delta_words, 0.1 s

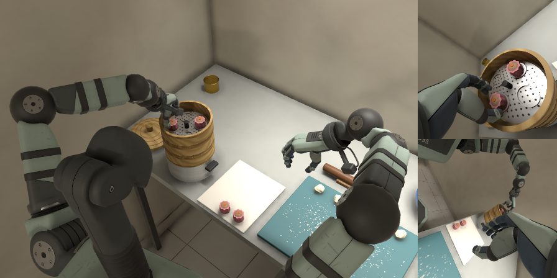R 162 760 635, -13 99 5, -92 -14 38, 34, tips 13 16 104, 18 62 106, 3 63 105, -11 63 102. L -171 811 880, -1 100 0, -24 0 -97, 42, tips 12 -12 104, 20 -66 105, 6 -67 105, -8 -34 53. Base. Camera 1022, -5 72 70, 100 7 0

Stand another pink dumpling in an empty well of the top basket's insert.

R near 1 open 1t500499500i500499500m500500500r500500500 L right 6 up 22 near 7 cw 2 open 2t500501500i500499500m500500500r500500502 B500500500
